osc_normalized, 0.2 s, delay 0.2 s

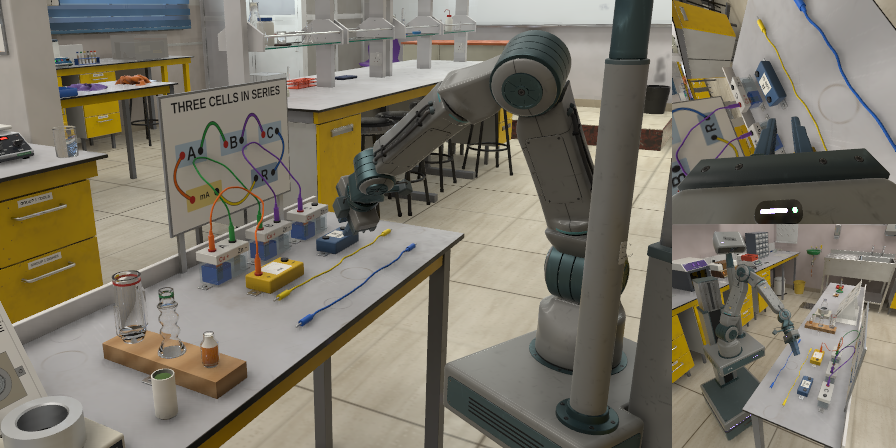R 507 197 104, 72 -19 -67, -67 7 -74, 21. Base. Camera -609 926 530, 81 -51 -30, -54 -84 -2

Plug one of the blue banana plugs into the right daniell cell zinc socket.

[-0.002, -0.235, -0.039, -0.352, 0.204, 0.037, 0.62, 0.000, 0.000, 0.000]
